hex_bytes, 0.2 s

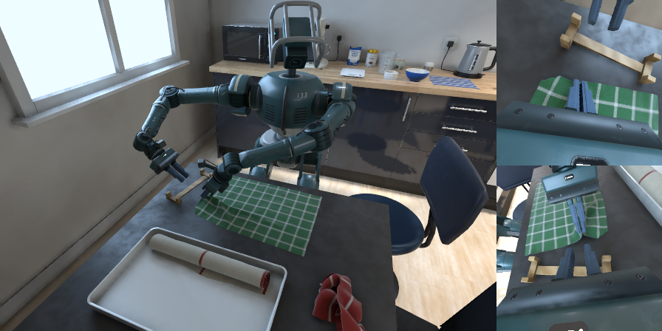R -252 617 885, 75 58 -31, -38 0 -92, 20. L -167 666 840, -55 81 22, 37 0 93, 3. Base. Camera 705, 0 54 84, 100 0 0

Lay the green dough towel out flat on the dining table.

800800800800800800D1685185C6D1800800800F25800800800
